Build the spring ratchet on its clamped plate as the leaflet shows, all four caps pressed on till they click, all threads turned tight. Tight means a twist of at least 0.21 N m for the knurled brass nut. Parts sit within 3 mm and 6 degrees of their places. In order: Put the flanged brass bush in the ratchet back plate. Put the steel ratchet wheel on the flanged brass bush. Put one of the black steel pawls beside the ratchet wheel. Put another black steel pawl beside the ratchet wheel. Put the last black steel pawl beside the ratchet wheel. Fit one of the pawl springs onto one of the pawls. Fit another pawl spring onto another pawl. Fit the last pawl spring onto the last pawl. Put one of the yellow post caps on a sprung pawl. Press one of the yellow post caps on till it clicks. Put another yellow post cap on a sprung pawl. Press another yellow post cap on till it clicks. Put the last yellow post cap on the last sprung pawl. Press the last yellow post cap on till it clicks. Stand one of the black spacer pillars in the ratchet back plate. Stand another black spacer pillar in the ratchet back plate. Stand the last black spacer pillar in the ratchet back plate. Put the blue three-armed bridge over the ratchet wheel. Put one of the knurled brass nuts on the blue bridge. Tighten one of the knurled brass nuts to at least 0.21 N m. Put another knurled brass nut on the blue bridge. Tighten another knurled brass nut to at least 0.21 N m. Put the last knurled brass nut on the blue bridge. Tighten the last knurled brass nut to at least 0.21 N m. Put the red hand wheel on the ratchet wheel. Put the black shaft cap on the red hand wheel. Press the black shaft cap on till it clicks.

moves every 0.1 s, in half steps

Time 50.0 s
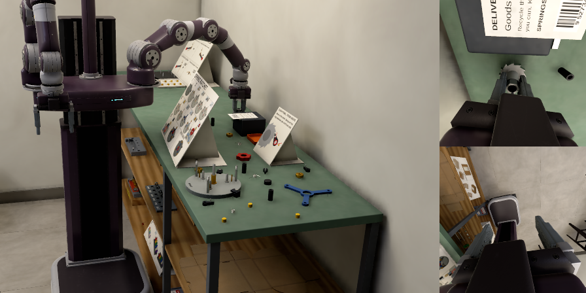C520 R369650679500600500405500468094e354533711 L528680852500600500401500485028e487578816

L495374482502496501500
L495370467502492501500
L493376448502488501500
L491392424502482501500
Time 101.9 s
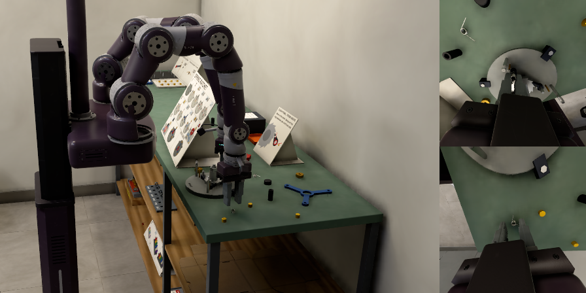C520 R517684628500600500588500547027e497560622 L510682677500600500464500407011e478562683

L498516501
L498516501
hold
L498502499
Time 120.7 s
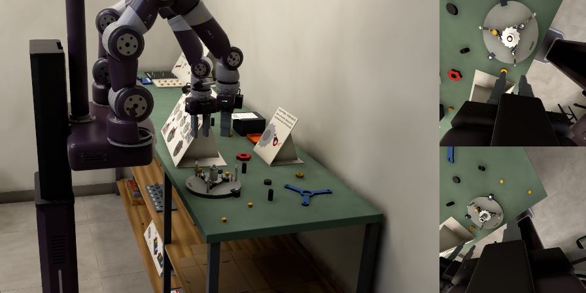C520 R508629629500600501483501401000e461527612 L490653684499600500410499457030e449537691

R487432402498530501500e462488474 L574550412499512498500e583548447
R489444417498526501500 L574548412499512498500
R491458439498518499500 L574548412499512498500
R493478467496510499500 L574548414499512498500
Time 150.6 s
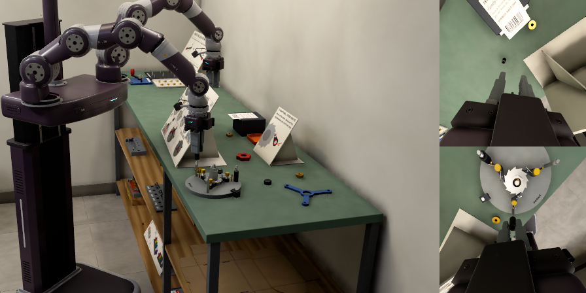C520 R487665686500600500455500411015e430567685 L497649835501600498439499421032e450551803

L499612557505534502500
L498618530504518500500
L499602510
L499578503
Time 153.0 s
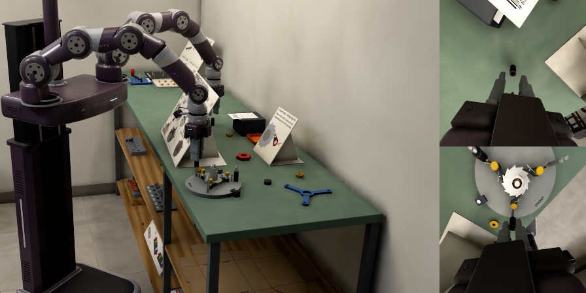C520 R487673686500600500455500411015e432573685 L497679842500600500427500432032e458572812

R497544499499502498500
R497532499
R496520497
hold
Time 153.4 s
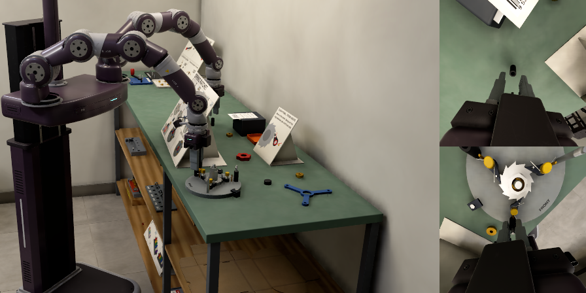C520 R487680686501600499455500411015e433578685 L497679842500600500427500432032e458572812

R497502499
hold
hold
R497500499500500500510 L502514495
R497494499500500500506 L503530494499500498500
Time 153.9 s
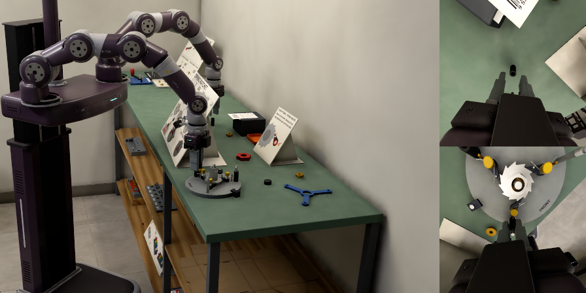C520 R487680686501600499455500411015e433578685 L497679842500600500427500432032e458573812

R497464499 L502532495
R497430499 L499522498
R497416499 L496510497
R497426499 L497500499500500500479
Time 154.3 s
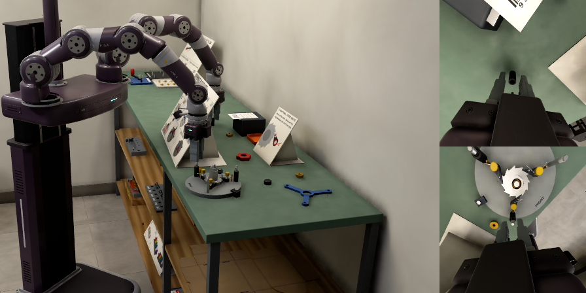C520 R487669686501600499455500411021e431570685 L498686842500600500427500432032e459577812

R497454499
hold
hold
L497494499
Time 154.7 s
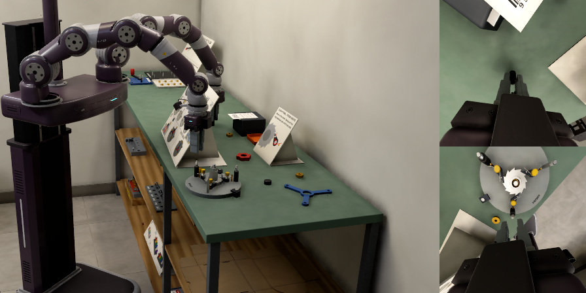C520 R487664686501600499455500411021e429567685 L498685842500600500427500432015e460577812

L496466497502500499495
L495434498
L495400498
L495382498
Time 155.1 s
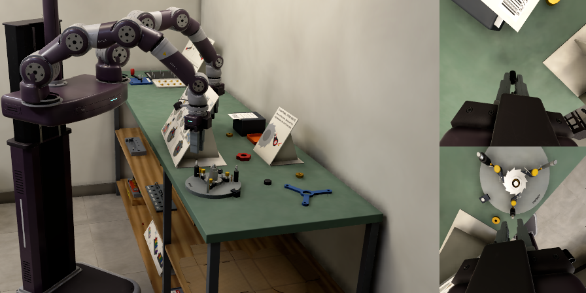C520 R487664686501600499455500411021e429567685 L498674841501600501427501432014e457568810

L497374499
L497376499
L497396499498500501500
L497422499
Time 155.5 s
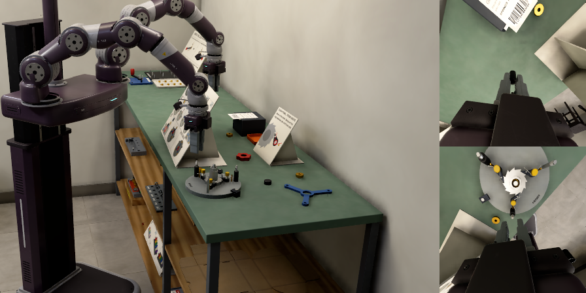C520 R487664686501600499455500411021e429567685 L498652842501600501427501432014e451554806

L497458499
L497484499
hold
hold
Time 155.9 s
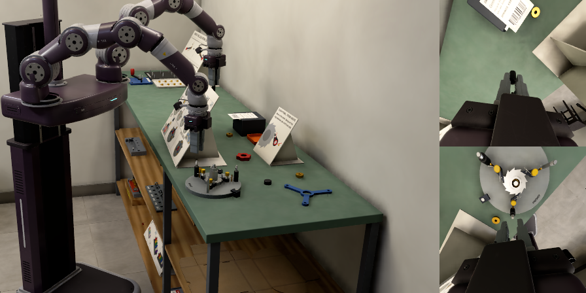C520 R487664686501600499455500411021e429567685 L498645842500600500427500432014e450552805

B501499499
B507494490
B517484475
B528473459
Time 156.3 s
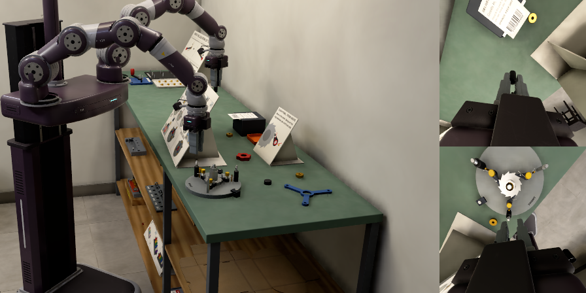C520 R486663683501600499453499412021e429567679 L500645838501600499426500433014e454551799

B536465448
B539462444
B536464447
B529472458
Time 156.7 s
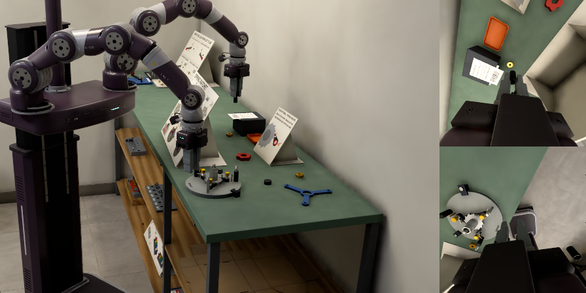C520 R484664644500600500441500420021e427567650 L521645796500600500417500445014e469551764

B517484474
B509494488
B513499487
B526500475
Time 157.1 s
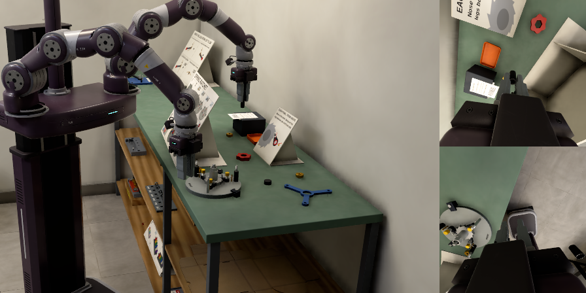C520 R480664629501600499435500424021e425566640 L527645777501600500413500451014e474551752

B541498460
B551496451
B554495448
B551495451
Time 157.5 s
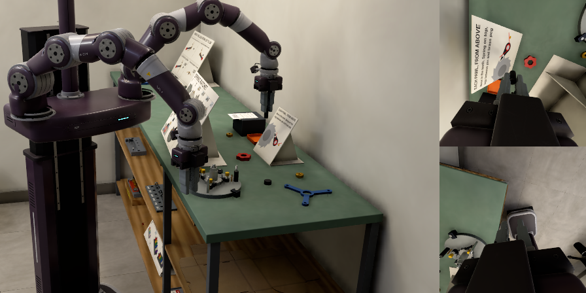C520 R485665600500600499425500433021e430567620 L552645740500600500407500463014e493551724

B542496460
B529498472
B513500486
hold
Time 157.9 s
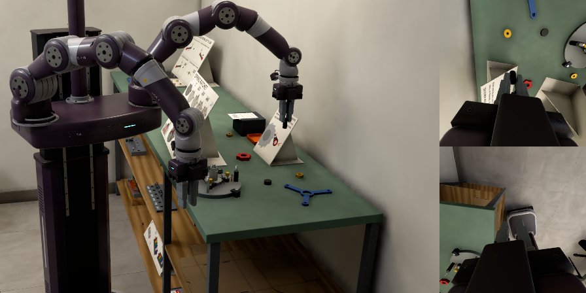C520 R484664581500600499420500440021e432566607 L563645716500600500404500471014e503551705

hold
hold
hold
hold
